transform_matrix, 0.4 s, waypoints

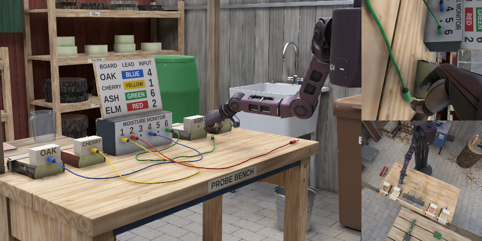R 358 -627 40, -13 -66 -74, 98 -19 0, 16, tips 12 19 104, 13 59 106, 6 37 62, -8 34 55, -18 33 50. Base. Camera 792 1395 478, -14 -97 -19, -99 15 0
matrix: 0.142 0.982 -0.128 0.358 0.728 -0.191 -0.658 -0.627 -0.671 0.000 -0.742 0.040; gripper: 0.016; thumb: 0.012 0.019 0.104; index: 0.013 0.059 0.106; middle: 0.006 0.037 0.062; ring: -0.008 0.034 0.055; little: -0.018 0.033 0.050
base: 0.000 0.000 0.000

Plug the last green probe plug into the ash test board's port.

matrix: 0.149 0.980 -0.133 0.356 0.728 -0.200 -0.656 -0.634 -0.670 0.001 -0.743 0.011; gripper: 0.015; thumb: 0.012 0.020 0.104
